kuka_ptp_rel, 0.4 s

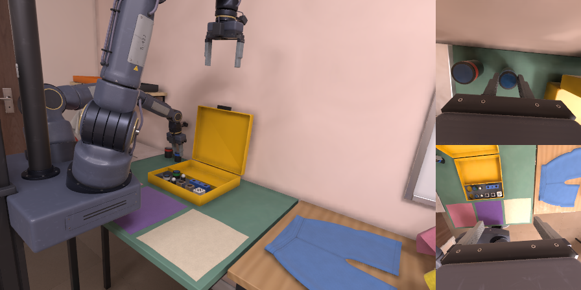R joints -46 17 -46 65 -8 103 0, 434 -250 537, 0 0 -100, 0 -100 0, 110. L joints 7 81 7 35 -32 54 8, 719 220 50, 19 0 -98, 0 -100 0, 39. Torso joints 571. Base. Camera -272 -771 502, 78 57 -27, 60 -79 8

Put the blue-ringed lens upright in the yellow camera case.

L: PTP_REL {A1 -0.03, A2 -0.87, A3 -0.06, A4 1.12, A5 0.01, A6 -0.25, A7 0.26}
L: GRIP(34.8)
